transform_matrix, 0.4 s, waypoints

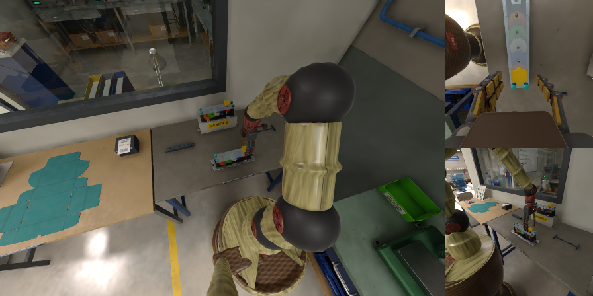R 466 -116 143, -1 0 -100, 100 -3 -1, 80. Base. Camera 44 168 891, 51 -17 -84, -31 -95 0
matrix: 0.033 0.999 -0.007 0.466 0.999 -0.033 0.000 -0.116 0.000 -0.007 -1.000 0.143; gripper: 0.080
base: 0.000 0.000 0.000

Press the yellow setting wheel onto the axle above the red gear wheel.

matrix: 0.033 0.999 -0.007 0.443 0.999 -0.033 0.000 -0.111 0.000 -0.007 -1.000 0.224
